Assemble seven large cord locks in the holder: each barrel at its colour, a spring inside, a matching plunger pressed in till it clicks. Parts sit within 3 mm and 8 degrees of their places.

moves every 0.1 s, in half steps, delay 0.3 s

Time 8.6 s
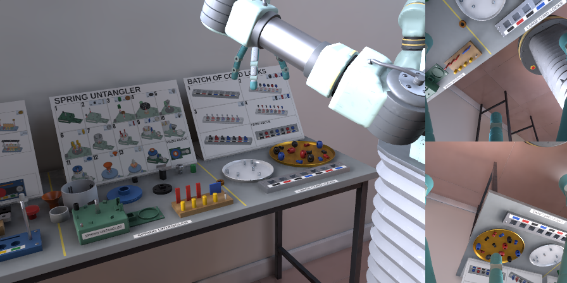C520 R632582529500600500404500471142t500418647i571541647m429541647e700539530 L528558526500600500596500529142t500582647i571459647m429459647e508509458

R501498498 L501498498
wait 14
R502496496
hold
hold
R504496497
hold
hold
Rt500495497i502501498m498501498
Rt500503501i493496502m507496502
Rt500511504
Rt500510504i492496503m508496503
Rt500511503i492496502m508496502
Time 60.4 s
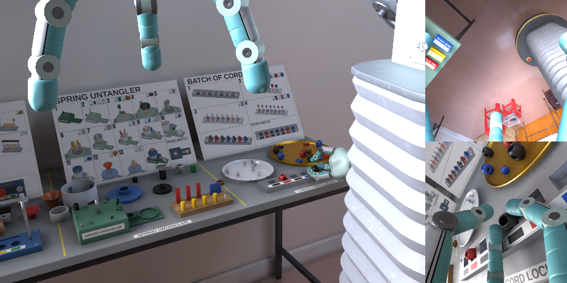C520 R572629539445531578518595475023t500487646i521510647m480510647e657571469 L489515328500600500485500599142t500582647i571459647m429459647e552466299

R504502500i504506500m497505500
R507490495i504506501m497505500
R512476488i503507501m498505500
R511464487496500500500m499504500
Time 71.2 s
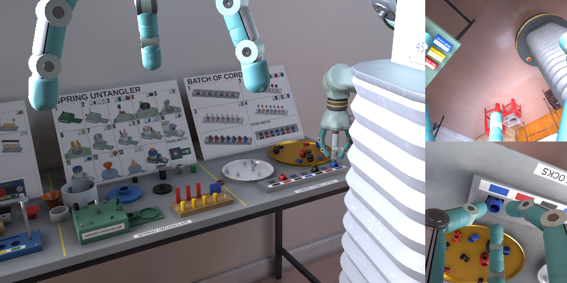C520 R588624547500600500402500479026t500479647i518511647m482511647e649562512 L489515329500600500485500599142t500582647i571459647m429459647e552466299

R439498470500594500500e457516524
R450498475499578502500e463514520
R469498482499554502500e473510514
R485496490e485504508
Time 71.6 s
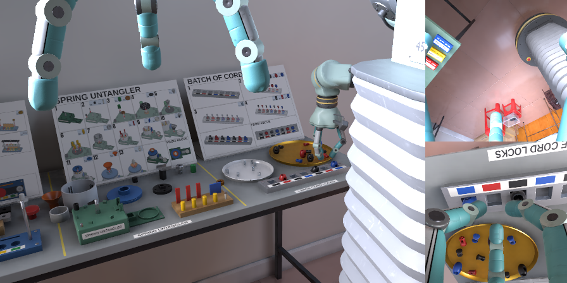C520 R578622542500600500405500530025t500479647i518510647m482511647e645561516 L488515329500600500485500599142t500582647i571459647m429459647e552466299

R497496496500512500500e493500505
hold
hold
hold
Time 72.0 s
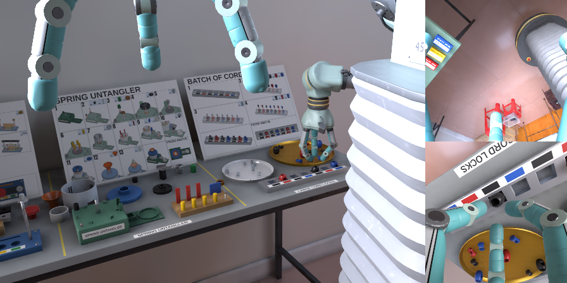C520 R572622539500600500418500557025t500479647i518510647m482511647e640563519 L488515329500600500485500599142t500582647i571459647m429459647e552466299

Rt500499500i501501500m499500500
hold
Rt500499500
Rt500498500i501501500m499501500
hold
Rt500498500i501501500m499501500
Ri501501500m499500500
Ri501500500m499500500
Ri502500500m499500500
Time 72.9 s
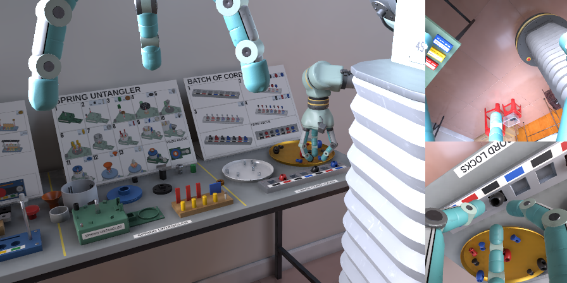C520 R573622539500600500419500558030t500476647i519512647m481512647e640563519 L489515329500600500485500599142t500582647i571459647m429459647e552466299

Rm499501500
Ri501501500m499501500
Rm499501500
hold
R501500498
R501512498
R503524499500498500500
R503532499
R501532498
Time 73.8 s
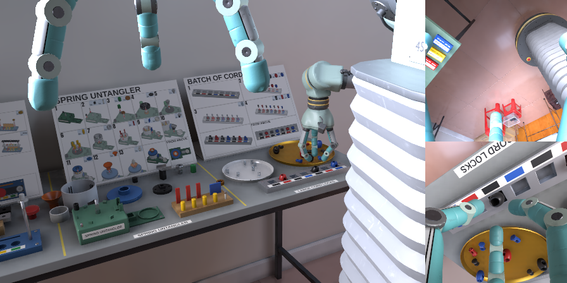C520 R572622539500600500419500558033t500476647i521513647m479512647e640563519 L489515329500600500485500599142t500582647i571459647m429459647e552466299

R501528498e492524480
R503522499e491520482
R503518499
R502512501
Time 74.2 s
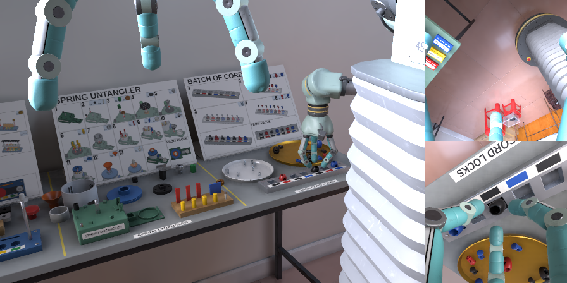C520 R573628539500600500418500557033t500476647i521513647m479512647e639566516 L489515329500600500485500599142t500582647i571459647m429459647e552466299

hold
hold
hold
R500498500t500505500i496497500m504497500
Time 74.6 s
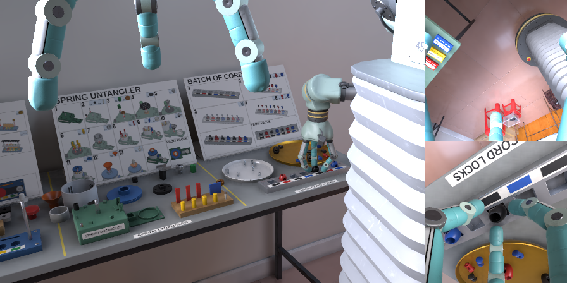C520 R573631539500600500418500557033t500476647i521513647m479512647e638569514 L489515329500600500485500599142t500582647i571459647m429459647e552466299

R497498501t500506500i495497500m505497500
Rt500506500i495497500m505497500
R499500502t500503499i497498499m503498499
Rt500504499i495497498m505497498
Rt500501500i499499500m501499500
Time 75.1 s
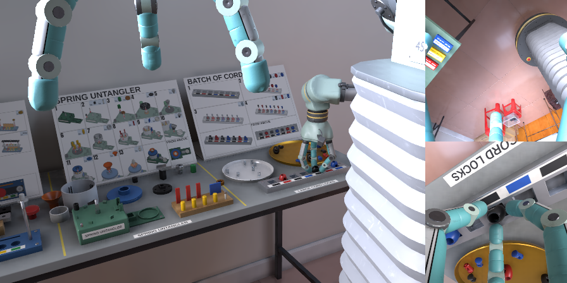C520 R572631539500600500418500557024t500480647i518510647m482510647e638569514 L489515329500600500485500599142t500582647i571459647m429459647e552466299

Ri499500500
hold
Rm501500500
Rt500499500
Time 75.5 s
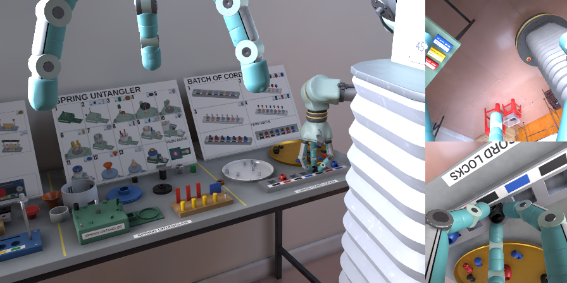C520 R572631539500600500418500557019t500483647i516509647m484509647e637569514 L489515329500600500485500599142t500582647i571459647m429459647e552466299

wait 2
Rt500497500i501501500m498501500
Rt500496500i502501500m497502500
hold
Ri502501500
R502490501m498501500
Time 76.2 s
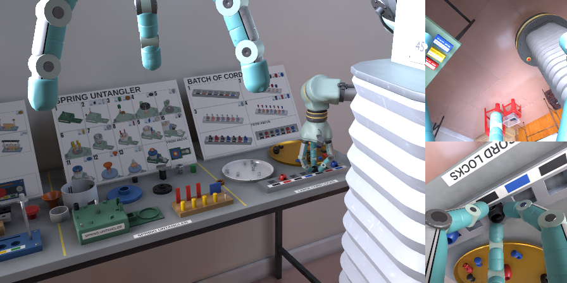C520 R572631539500600500418500557020t500481647i516509647m484509647e637569514 L489515329500600500485500599142t500582647i571459647m429459647e552466299

R503476499t500499500
R500458504t500501500m499500500
R494446513499498502500m501500500
R482452536499494502500e483470548
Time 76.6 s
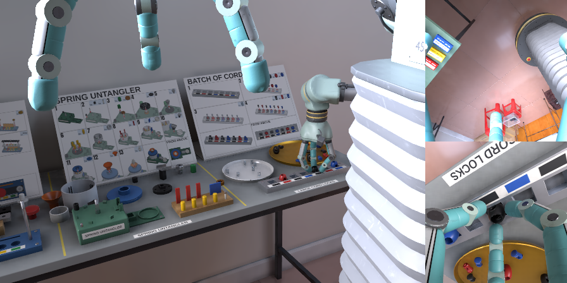C520 R572631539500600500418500557026t500478647i518510646m482511647e637569514 L489515329500600500485500599142t500582647i571459647m429459647e552466299

R471470564498490499500e459482551
R457486592498486499500e436492553
R446494609500484500500e422494555
R442496618502482501500e411492554
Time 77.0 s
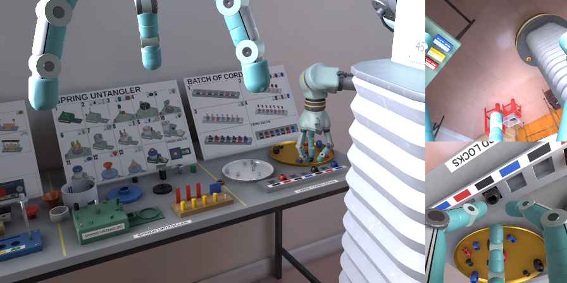C520 R571624541500600500417500556026t500479647i518510646m482511646e638564520 L489515329500600500485500599142t500582647i571459647m429459647e552466299

R443498621502482501500e406490552
R444496619502480501500e400486549
R445496616502482501500e395482546
R453496600502484501500e403480539
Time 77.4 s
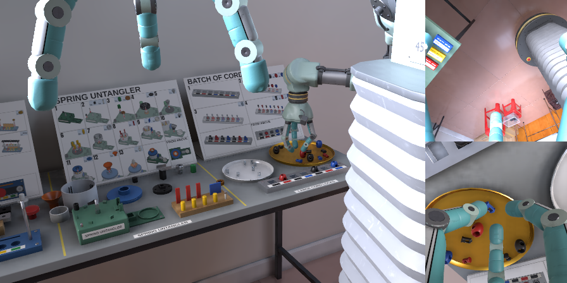C520 R560622562500600499412500547025t500479646i518510646m482511646e625563529 L488515329500600500485500599142t500582647i571459647m429459647e552466299

R466496574502488501500e424482527
R480496546502492501500
R492496521
hold
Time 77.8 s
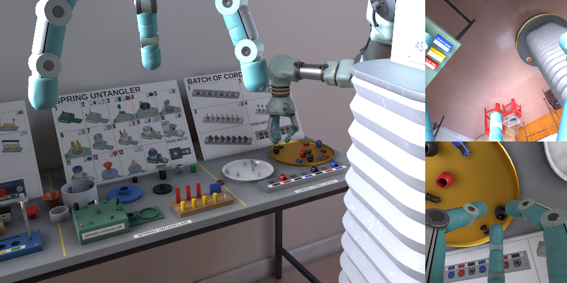C520 R551622582500600499407500538025t500479646i518510646m482511646e608560538 L488515329500600500485500599142t500582647i571459647m429459647e552466299

hold
hold
hold
R501512498500496500500
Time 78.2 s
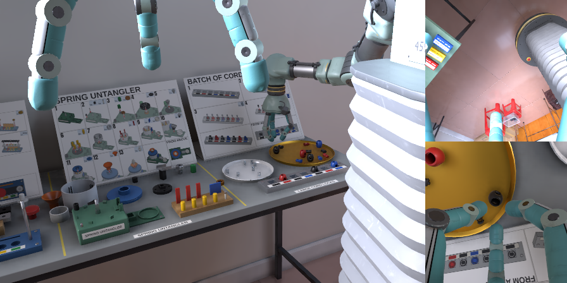C520 R549622586500600499406500535025t500479646i518510646m482511646e602558540 L489515329500600500485500599142t500582647i571459647m429459647e552466299

R502524496500494500500
R504532495500490500500
R504532495502490501500
R504528497
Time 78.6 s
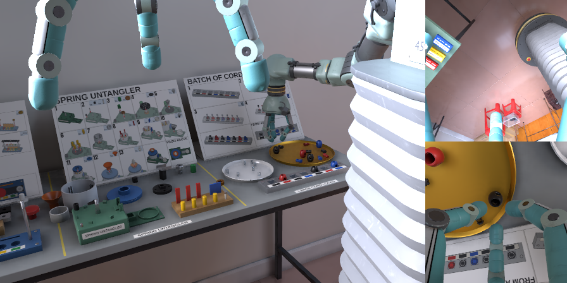C520 R549623586500600500406500535025t500479646i518510646m482511646e602558539 L489515329500600500485500599142t500582647i571459647m429459647e552466299

R503522499
R501516498
R501512498
R501506498500500500500
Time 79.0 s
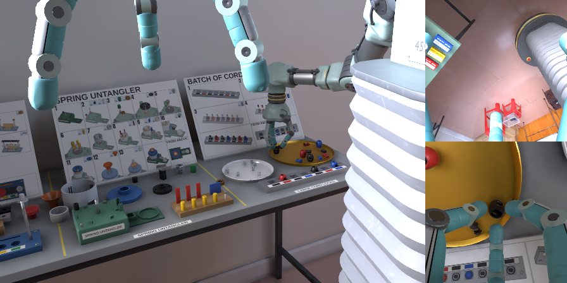C520 R549629586500600500404500529025t500479646i518510646m482511646e600561538 L489515329500600500485500599142t500582647i571459647m429459647e552466299

hold
hold
hold
hold
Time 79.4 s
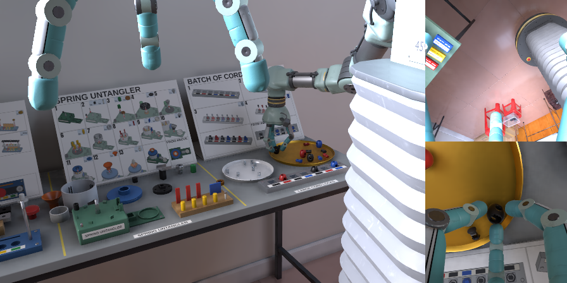C520 R549632586500600500404500529025t500479646i518510646m482511646e599562537 L488515329500600500485500599142t500582647i571459647m429459647e552466299

hold
R503494499
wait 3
Rt500504500i497498500m503498500
Rt500505500i496498500m504497500
Rt500505500i496498500
Rt500505500i496498500m504497500
Rt500502499i497498499m503498499
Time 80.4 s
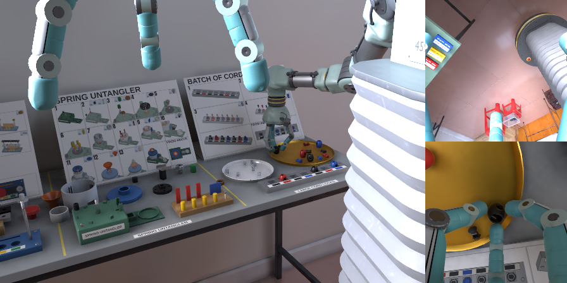C520 R549632586500600500404500529024t500480647i518510647m483510647e599561537 L489515329500600500485500599142t500582647i571459647m429459647e552466299

Rt500503498i495497497m505497497
R503496499
R501484498m504498498
R501468498i496498498
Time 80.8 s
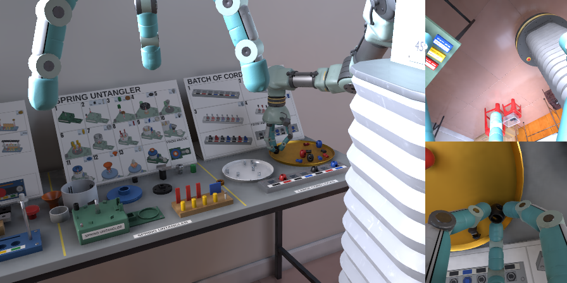C520 R549632586500600500404500529018t500484647i515509647m485509647e599561537 L489515329500600500485500599142t500582647i571459647m429459647e552466299

R502450496
R502442492500498500500
R499450475500494500500
R494468453500486500500e522504495
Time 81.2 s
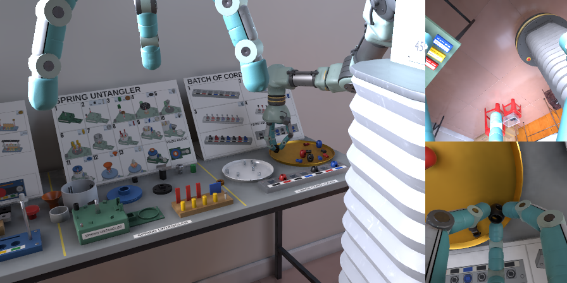C520 R549630586500600500404500529017t500484646i515508646m486508646e600561538 L488515329500600500485500599142t500582647i571459647m429459647e552466299

R487484422500478500500
R483492398500472500500
R480496381498466499500
R480498372498464499500e522518482
